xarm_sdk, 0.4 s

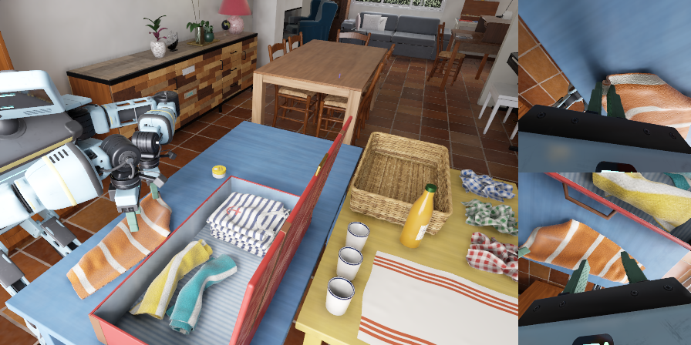R 536 35 155, -4 3 -100, 62 -78 -5, 57. L 382 266 31, 4 -3 -100, 78 -62 5, 10. Base. Camera 1101 -429 740, -34 77 -54, 90 43 4
right.set_servo_cartesian([536.1, 34.7, 155.4, -177.2, 0.4, 38.2])
right.set_gripper_position(443)
left.set_servo_cartesian([381.7, 265.6, 30.6, 177.3, 0.0, 51.7])
left.set_gripper_position(77)
base.move(0.0, 0.0, 0.0)

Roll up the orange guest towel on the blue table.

right.set_servo_cartesian([535.6, 35.3, 155.5, -177.1, 0.4, 38.3])
left.set_servo_cartesian([381.8, 267.0, 30.0, 177.7, -0.3, 51.5])
left.set_gripper_position(44)
base.move(0.2, 0.3, 0.0)
